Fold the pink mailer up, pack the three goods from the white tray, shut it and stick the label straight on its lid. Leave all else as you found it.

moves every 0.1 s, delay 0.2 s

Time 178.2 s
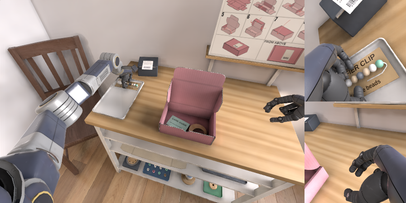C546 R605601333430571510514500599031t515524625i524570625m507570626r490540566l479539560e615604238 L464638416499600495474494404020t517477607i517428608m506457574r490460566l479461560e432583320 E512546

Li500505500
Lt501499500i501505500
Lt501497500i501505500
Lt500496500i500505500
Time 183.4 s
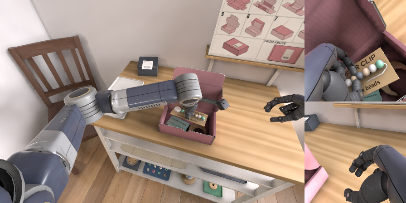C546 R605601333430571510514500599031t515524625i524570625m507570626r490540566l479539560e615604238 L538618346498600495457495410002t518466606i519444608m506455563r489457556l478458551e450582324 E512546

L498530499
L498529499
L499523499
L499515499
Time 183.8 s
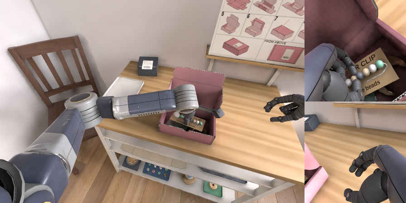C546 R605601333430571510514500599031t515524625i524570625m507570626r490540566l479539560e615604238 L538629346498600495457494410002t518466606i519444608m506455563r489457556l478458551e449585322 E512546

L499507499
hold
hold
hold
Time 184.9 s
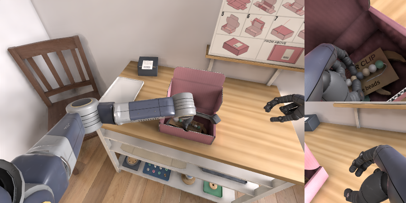C546 R605601333430571510514500599031t515524625i524570625m507570626r490540566l479539560e615604238 L538635346498600495457495410002t518466606i519444608m506455563r489457556l478458551e448590321 E512546

R490493501500502497500 Lt500498499i500504497
R474483504498505493500 Lt499500500i500501500
R462476507497506490500 Lt500502500i500499500
R459474507498507489500 Lt500504501i500497500
R460475507498507489500e511477516 L499494500t500505501i500496500
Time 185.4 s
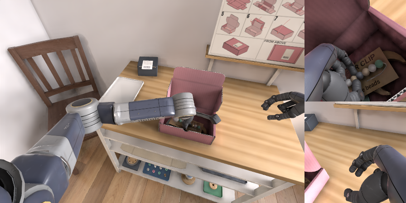C546 R600597334434574511517500599031t515524625i524570625m507570626r490540566l479539560e615603238 L538635346498600495457494410002t518466607i519443609m506455563r489457556l478458551e448590321 E512546

R460475507498507489500e512470521 L499485499t500507500i499490500m500501503r500501502l500501501
R469481505498505492500 L499472498t499507499i498489499m500500506r500502506l501503503
R485491502 L498460496t499504499m500500506r500501505l500501504e502480507
R496497500500501499500 L491460489m500500506l500501503e496479507
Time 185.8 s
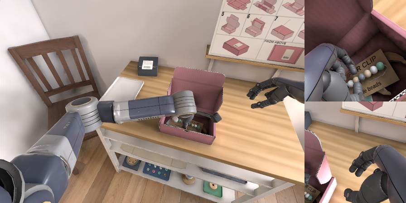C546 R583587337449585515528500596031t515524625i524570625m507570626r490540566l479539560e620593246 L538632346498600495457495410010t518472607i519438609m506455564r490458556l478458551e448588321 E512546

L479470480m500501505r500500502l500499504
L468481474501500500500m500501504r500500502l501501504
L461488472503499499500l501501504
L457492472505498498500r500500502
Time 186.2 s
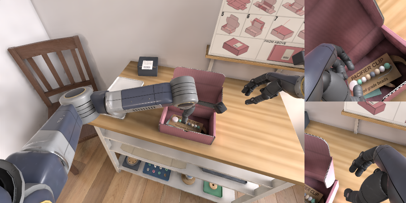C546 R580585338453587515530500595031t515524625i524570625m507570626r490540566l479539560e621590248 L533616341498600495457495410018t517476606i517430608m506456572r490459561l478460555e445581324 E512546

L456493473506497497500m500500501r500500502e462504489
L460495477505496494500r500500502
L465501483502497490500
L472505489499498486500r500501501
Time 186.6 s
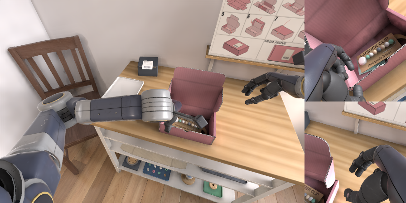C546 R580585338452587515530500595031t515524625i524570625m507570626r490540566l479539560e621590248 L516612329502600503460503408018t517476606i517430608m506457574r490459564l478461559e430584320 E512546

L480507494497498484500
L485508496496498483500e461527451
R500500499 L487508497496499483500
L487509498496499484500
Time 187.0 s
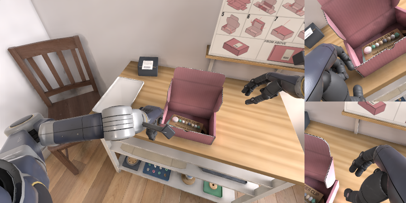C546 R580585338452587515530500595031t515524625i524570625m507570626r490540566l479539560e621590249 L504613324522598504465511407018t517476606i517430608m506457574r490460566l478461559e411595304 E512546

L487509498496498483500
L488509498496498483500
L488509498496499483500
L487509498496499483500
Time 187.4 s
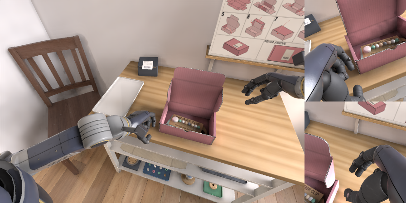C546 R580585338452587515530500595031t515524625i524570625m507570626r490540566l479539560e621590249 L500617323546589499471514405018t517476606i517430608m506457574r490460566l478461559e398605278 E512546

L487509498496499483500e484486460
L488509498496499483500e482478471
L489509497496499483500e480470484
L490507499497498487500
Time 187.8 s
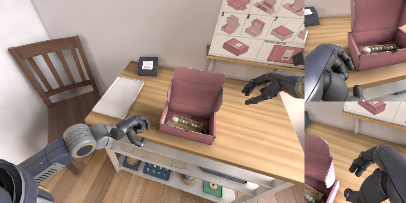C546 R580585338452587515530500595031t515524625i524570625m507570626r490540566l479539560e621590249 L496621322567574495476515404018t517476606i517430608m506457574r490460566l478461559e391604256 E512546

L494503501
hold
hold
hold
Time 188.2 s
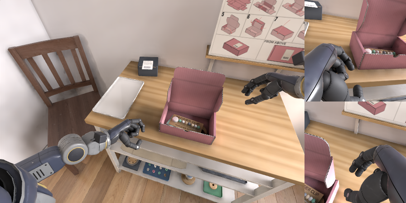C546 R580585338453587515530500595031t515524625i524570625m507570626r490540566l479539560e621590249 L492623322580560494481515403018t517476606i517430608m506457574r490460566l478461559e385594252 E512546

hold
hold
L500500498
hold
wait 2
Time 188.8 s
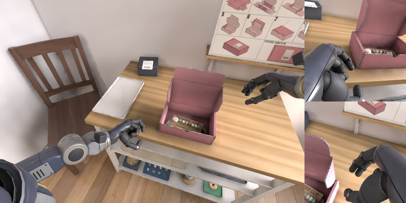C546 R580585338453587515530500595031t515524625i524570625m507570626r490540566l479539560e621590249 L492624322580560493481515403018t517476606i517430608m506457574r490460566l478461559e385594252 E512546

Lt500501501i500499502m500500501
Lt501506509i500492511m499499512
Lt502518517i501478517m498490532
Lt499529515i503470513m499461546
Lt500528508i506475505m501441537
Lt498518500i506488499m502456517
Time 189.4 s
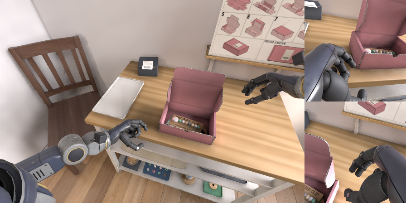C546 R580585338453587515530500595031t515524625i524570625m507570626r490540566l479539560e621590249 L492623322580560493481515403040t518488620i517413623m505453598r490460566l478461559e385594252 E512546

Lt498508499i504496499m502475502
Lt498503499m500489499
hold
Lm500496500
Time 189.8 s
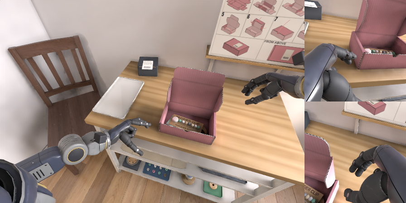C546 R580585338453587515530500595031t515524625i524570625m507570626r490540566l479539560e621590249 L492623322580560493481515403096t516512623i523397625m507399625r490460566l478461559e385594252 E512546

Ri500501500
Rt500492501i500511500m500505500r500500502
Rt499472500i500528498m499519500r499503518l500499507
Rt499455492i498544490m499538494r497528543l498508531
Rt499453484i497547482m498550485r497570543l494544544
